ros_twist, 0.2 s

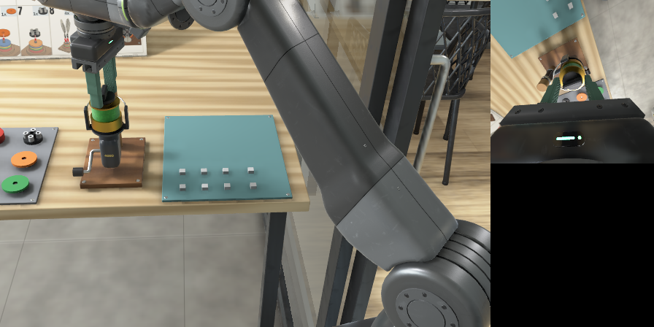R 662 338 183, 0 0 -100, -85 52 0, 48. Base. Camera -300 378 734, 76 -25 -60, -29 -96 4

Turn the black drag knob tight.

twist: {linear: {x: 0.000, y: -0.002, z: 0.000}, angular: {x: 0.00, y: 0.00, z: 1.98}}
gripper: {position: 0.048}
cmd_vel: {linear: {x: 0.000, y: 0.000}, angular: {z: 0.00}}
